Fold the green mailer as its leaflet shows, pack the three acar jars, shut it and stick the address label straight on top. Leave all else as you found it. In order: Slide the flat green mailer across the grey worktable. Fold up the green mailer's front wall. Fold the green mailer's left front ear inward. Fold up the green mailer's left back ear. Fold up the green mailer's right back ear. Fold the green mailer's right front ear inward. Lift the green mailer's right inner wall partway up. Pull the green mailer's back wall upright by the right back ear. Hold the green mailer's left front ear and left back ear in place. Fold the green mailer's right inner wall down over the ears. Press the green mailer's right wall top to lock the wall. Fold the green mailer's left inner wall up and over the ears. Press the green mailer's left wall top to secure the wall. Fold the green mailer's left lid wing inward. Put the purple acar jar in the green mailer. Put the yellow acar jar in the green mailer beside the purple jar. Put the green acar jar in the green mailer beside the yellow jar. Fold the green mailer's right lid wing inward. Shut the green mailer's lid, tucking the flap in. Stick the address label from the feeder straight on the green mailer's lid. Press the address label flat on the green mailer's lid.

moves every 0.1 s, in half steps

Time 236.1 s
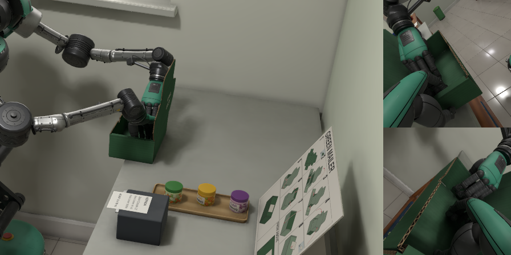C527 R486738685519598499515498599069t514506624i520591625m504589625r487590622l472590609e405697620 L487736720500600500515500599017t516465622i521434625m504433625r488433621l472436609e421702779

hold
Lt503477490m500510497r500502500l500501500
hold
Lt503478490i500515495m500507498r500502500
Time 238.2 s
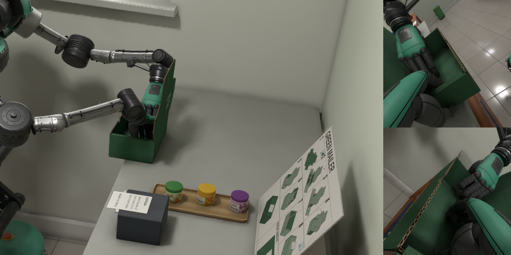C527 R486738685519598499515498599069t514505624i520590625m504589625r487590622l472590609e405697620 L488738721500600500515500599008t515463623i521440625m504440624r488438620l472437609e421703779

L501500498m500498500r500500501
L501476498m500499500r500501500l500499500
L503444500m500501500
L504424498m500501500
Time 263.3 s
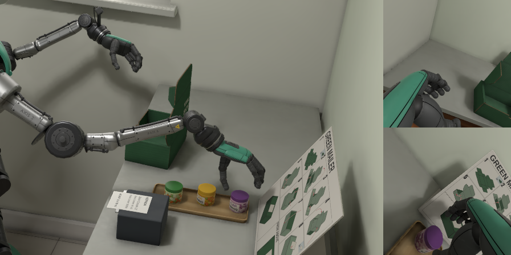C527 R558721615524595482597476507067t515506624i521588626m504588625r487588622l472590609e441698609 L466705760530557424407500464056t515488624i521418625m504417625r487417622l472416609e353716776

R500498503
R500498503
hold
hold
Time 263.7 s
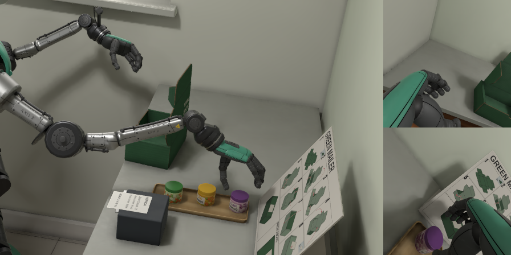C527 R558721616524595482597476507067t515506624i521588626m504588625r487588622l472590609e441698609 L466705760530557424407500464056t515488624i521418625m504417625r487417622l472416609e353716776

R500524500t500503500r500498500l500499501
R498550499t500507500i500497500m500498500l500498501
R498560499t500502500i500500499m500499500r500498500
R498548499t500507500i500496500m500497500
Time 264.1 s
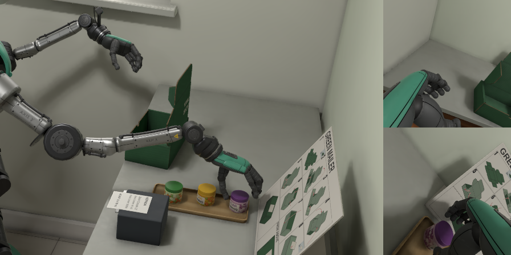C527 R558730615524595482597476507062t515510624i521587625m504586625r487586622l472588610e440700609 L466705760529557424407500464056t515488624i521418625m504417625r487417622l472416609e353716776

R500526500t500498500i500499500m500499500l500502499
hold
Rl500501500
Rt500502500i500497500m500497500r500497500l500497500
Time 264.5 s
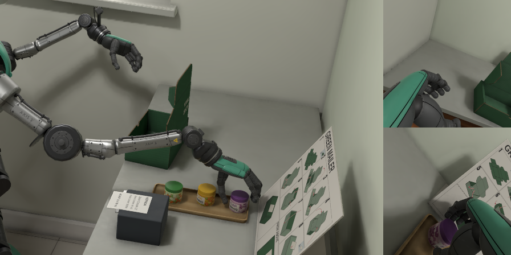C527 R558732615524595482597476507062t515509624i521585625m504585625r487586622l473590609e439701610 L466705760530557424407500464056t515488624i521418625m504417625r487417622l472416609e353716776

Rt500504500i500498500m500499500r500496500l500494500
Rt500509500i500495500m500498500
Rt500502500i500499500
Rt500506500i500496500m500497500r500496500l500496500
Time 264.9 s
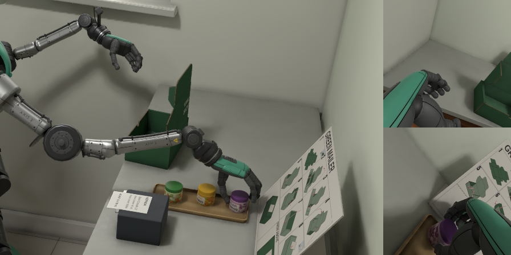C527 R558732615524595482597476507052t515515624i521581625m504583625r487582622l473584609e439701610 L466705760530557424407500464056t515488624i521418625m504417625r487417622l472416609e353716776

Rt500501500i500498500m500498500r500498500
Rt500499500i500499500r500497500
Rt500505499i500497500m500498500
Rt500511499i500494500m500497500r500495500l500496500
Rt500503500i500496500m500496500
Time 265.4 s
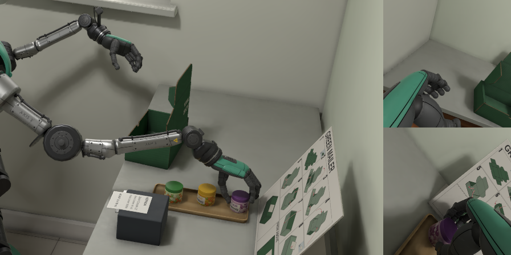C527 R558732615524595482597476507044t515520624i521577626m504580625r488576622l473578609e439701609 L466705760530557424407500464056t515488624i521418625m504417625r487417622l472416609e353716776

Rt500497500i500501500m500495500
Rt500504500i500497500m500499500r500497500l500498500
Rt501513498i500494499r500498500
Rt501519496i500491498m500499499
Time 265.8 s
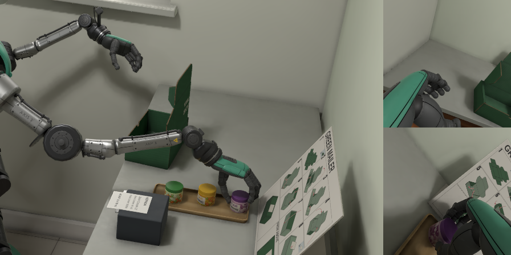C527 R558732615524595482597477507043t516520624i521576625m504579625r488573622l473576609e439701610 L466705760530557424407500464056t515488624i521418625m504417625r487417622l472416609e353716776

Rt501517497m500496499
Rt501516497i499491499m500493499r500498500l500498500
Ri499490499
Rr500499500
